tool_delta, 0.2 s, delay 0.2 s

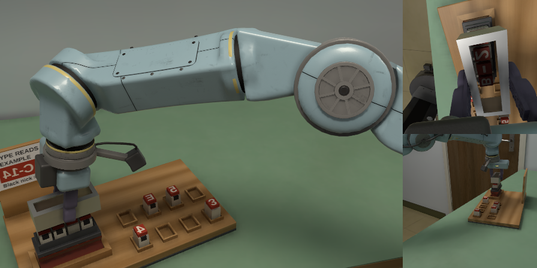R -191 472 517, -15 98 -9, -51 0 86, 38. Base. Camera 1397, 0 55 84, 100 0 0

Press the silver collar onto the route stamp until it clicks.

R506497504500500502490 B500500500
